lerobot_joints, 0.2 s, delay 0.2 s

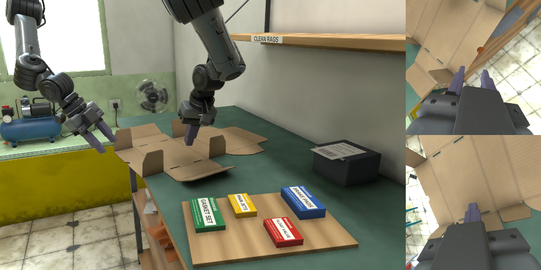R joints 11 28 -53 79 -51 -31 20, 282 -90 64, -9 38 -92, 97 -19 -17, 0. L joints -15 25 -89 85 51 -29 -21, 78 47 56, 49 -21 -84, -83 -39 -39, 40. Torso joints 703. Base. Camera -169 -836 378, 53 79 -32, 83 -56 -1
{"right_j1.pos": 10.7, "right_j2.pos": 27.9, "right_j3.pos": -52.7, "right_j4.pos": 79.4, "right_j5.pos": -50.5, "right_j6.pos": -31.3, "right_j7.pos": 19.5, "right_grip.pos": 0, "left_j1.pos": -14.8, "left_j2.pos": 25.1, "left_j3.pos": -88.8, "left_j4.pos": 84.8, "left_j5.pos": 51.4, "left_j6.pos": -29.1, "left_j7.pos": -21.2, "left_grip.pos": 43, "t1.pos": 703.2, "forward.pos": 0.0, "left.pos": 0.0, "turn_left.pos": 0.0}

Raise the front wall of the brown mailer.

{"right_j1.pos": 18.1, "right_j2.pos": 19.4, "right_j3.pos": -58.2, "right_j4.pos": 61.4, "right_j5.pos": -47.2, "right_j6.pos": -25.5, "right_j7.pos": 4.5, "right_grip.pos": 0, "left_j1.pos": -9.0, "left_j2.pos": 13.2, "left_j3.pos": -95.9, "left_j4.pos": 66.7, "left_j5.pos": 53.2, "left_j6.pos": -21.6, "left_j7.pos": -33.4, "left_grip.pos": 43, "t1.pos": 703.3, "forward.pos": 0.1, "left.pos": 0.0, "turn_left.pos": 0.0}
